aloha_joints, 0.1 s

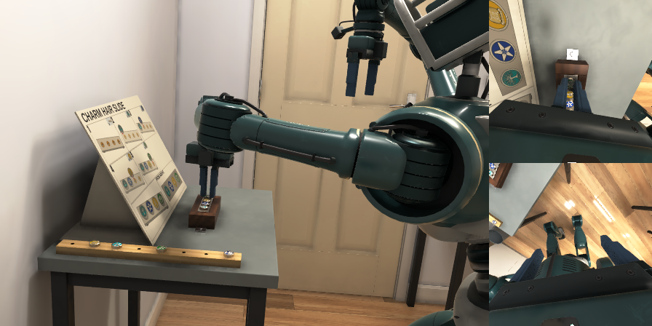R joints 146 34 -93 108 143 -101 79, 269 -101 1128, 0 0 -100, 0 -100 0, 110. L joints 96 20 -96 71 -84 88 -16, 555 99 853, 1 0 -100, -92 -40 -1, 12. Torso joints 263. Base. Camera -107 899 1178, 56 -80 -23, -81 -58 7
[1.672, 0.350, -1.669, 1.232, -1.467, 1.539, -0.286, 0.11, 2.545, 0.586, -1.620, 1.884, 2.504, -1.768, 1.375, 1.00, 0.263, 0.000, 0.000, 0.000]

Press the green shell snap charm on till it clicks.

[1.654, 0.348, -1.677, 1.223, -1.474, 1.525, -0.293, 0.11, 2.542, 0.584, -1.622, 1.879, 2.502, -1.770, 1.372, 1.00, 0.263, 0.000, 0.000, 0.000]
